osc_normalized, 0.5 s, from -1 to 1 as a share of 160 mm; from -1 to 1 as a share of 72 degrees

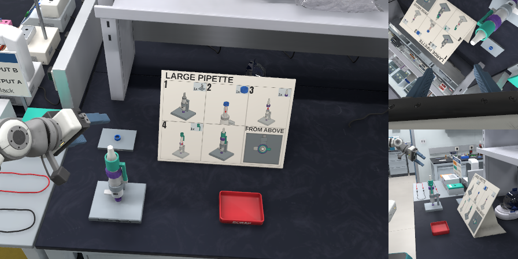R 488 -112 364, 75 -33 -58, -25 66 -71, 73. Camera -37 -391 977, 68 7 -73, 16 -98 6

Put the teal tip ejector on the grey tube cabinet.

[0.031, -0.030, -0.158, 0.434, -0.102, -0.294, -0.25]
